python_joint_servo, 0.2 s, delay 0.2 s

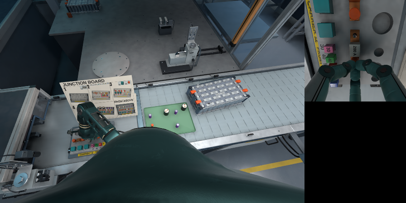R joints -43 23 73 39 -108 76, 330 322 71, 0 0 -100, 91 -42 0, 0, tips 0 -7 153, 7 4 153, -6 4 153. Torso joints 827. Base. Camera 96 -5 855, 50 -4 -87, -8 -100 0
arm.servo_j([-0.749, 0.397, 1.272, 0.679, -1.891, 1.328])
arm.gripper.move(0.000)
arm.move_thumb(0.000, -0.007, 0.153)
arm.move_index(0.007, 0.004, 0.153)
arm.move_middle(-0.006, 0.004, 0.153)
torso.move(0.827)
base.move(0.000, 0.000, 0.000)

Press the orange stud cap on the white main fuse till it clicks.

arm.servo_j([-0.753, 0.407, 1.218, 0.671, -1.855, 1.303])
arm.move_thumb(0.000, -0.001, 0.150)
arm.move_index(0.000, 0.000, 0.149)
arm.move_middle(0.002, -0.001, 0.149)
